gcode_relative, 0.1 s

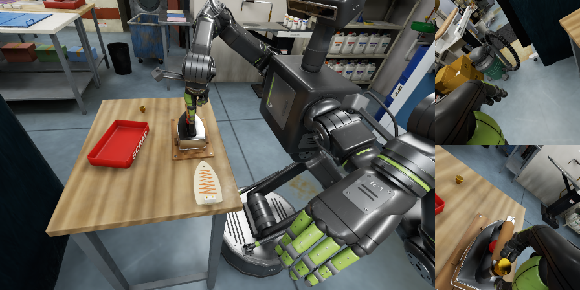R 397 -19 1013, 1 0 -100, -11 -99 0, 32, tips 15 24 124, 24 70 125, 7 70 125, -10 41 66, -21 39 59. L 269 481 1099, 1 0 -100, -97 -26 -1, 96, tips 15 12 123, 21 -106 124, 4 -106 125, -13 -107 122, -28 -104 102. Base. Camera 462 596 1406, -20 -73 -65, -98 20 6

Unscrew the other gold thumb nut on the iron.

T1 G91 G1 X0.5 Y-0.4 Z-0.1 A0.1 B0.0 C-11.9 S31.4
T2 G91 G1 X0.5 Y-0.2 Z-0.1
